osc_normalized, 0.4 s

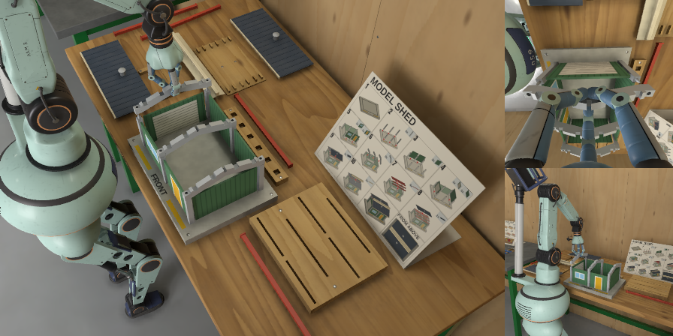R 286 -23 186, 1 -7 -100, 86 -51 4, 7, tips 0 -9 144, 6 1 145, -18 9 146. Base. Camera -35 -1023 1218, 30 51 -81, 87 -50 0

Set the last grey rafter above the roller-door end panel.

[-0.003, 0.013, -0.014, 0.000, 0.000, 0.028, 1.00, 0.000, 0.000, 0.000, 0.006, -0.035, -0.012, -0.002, 0.007, 0.006, 0.000, 0.000, 0.000]
